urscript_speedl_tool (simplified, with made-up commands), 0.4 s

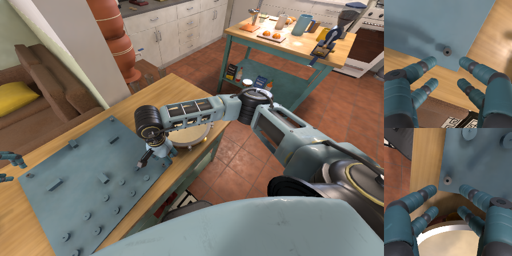R -110 481 203, 0 100 0, -89 0 45, 30, tips 18 -23 132, 19 23 131, -19 22 131, -19 -23 131. L -670 481 146, -1 100 0, -27 0 -96, 30, tips 18 23 131, 19 -24 131, -19 -23 131, -19 22 131. Base. Head -18 54. Camera 552, 0 81 58, 100 0 0

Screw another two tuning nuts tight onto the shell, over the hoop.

right: speedl(in_tool([0.001, 0.001, 0.021, 0.00, 0.00, 0.00]), a=5)
right: rq_move(185)
right: set_thumb([0.000, 0.000, 0.000])
right: set_index([0.000, 0.000, 0.000])
right: set_middle([0.000, 0.000, 0.000])
right: set_ring([0.000, 0.000, 0.000])
left: speedl(in_tool([0.001, 0.000, 0.021, 0.00, 0.00, 0.00]), a=5)
left: rq_move(186)
left: set_thumb([0.000, 0.000, 0.000])
left: set_index([0.000, 0.000, 0.000])
left: set_middle([0.000, 0.000, 0.000])
left: set_ring([0.000, 0.000, 0.000])
set_base([0.000, 0.000, 0.000])
set_head([0.00, 0.00])
